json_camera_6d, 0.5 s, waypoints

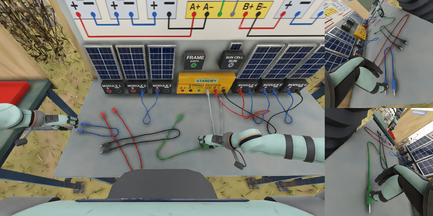R 202 170 611, 1 47 89, -92 -35 20, 26, tips 13 20 105, 18 58 106, 3 59 106. L -415 87 601, -5 47 88, -91 35 -24, 26, tips 13 -20 105, 18 -59 106, 3 -59 105. Base. Head 0 54. Camera 631, 0 -57 -82
{"right": {"position": [0.202, 0.170, 0.611], "rotation": [-0.401, 0.813, -0.421, -0.916, -0.349, 0.198], "gripper": 0.026, "thumb": [0.013, 0.020, 0.105], "index": [0.018, 0.058, 0.106], "middle": [0.003, 0.059, 0.106]}, "left": {"position": [-0.415, 0.087, 0.601], "rotation": [0.415, 0.814, -0.405, -0.908, 0.346, -0.235], "gripper": 0.026, "thumb": [0.013, -0.020, 0.105], "index": [0.018, -0.059, 0.106], "middle": [0.003, -0.059, 0.105]}, "base": [0.000, 0.000, 0.000], "head": [-0.001, 0.944]}

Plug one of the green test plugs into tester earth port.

{"right": {"position": [0.202, 0.147, 0.578], "rotation": [-0.402, 0.813, -0.422, -0.916, -0.350, 0.198], "gripper": 0.026, "thumb": [0.012, 0.020, 0.105], "index": [0.018, 0.059, 0.105], "middle": [0.004, 0.059, 0.106]}, "left": {"position": [-0.415, 0.088, 0.601], "rotation": [0.415, 0.815, -0.405, -0.908, 0.346, -0.236], "gripper": 0.026, "thumb": [0.012, -0.021, 0.105], "index": [0.018, -0.060, 0.106], "middle": [0.003, -0.059, 0.105]}, "base": [0.000, 0.000, 0.000], "head": [-0.002, 0.944]}
